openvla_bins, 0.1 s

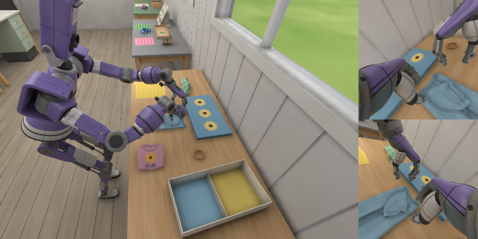R -24 -14 1046, -16 60 78, 76 -43 48, 38, tips 15 20 124, 21 73 126, 4 74 126, -13 74 121. L -7 -93 1143, -9 83 55, -96 -23 19, 38, tips 15 -20 124, 21 -73 126, 4 -74 125, -13 -74 122. Base. Camera 841, 4 -71 -70

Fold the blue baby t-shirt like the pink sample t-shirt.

136 130 138 129 135 137 101 128 128 128 128 128 128 128 128 128 128 128 128 130 133 135 128 122 122 100 128 128 128 128 128 128 128 128 128 128 128 128 128 128 128
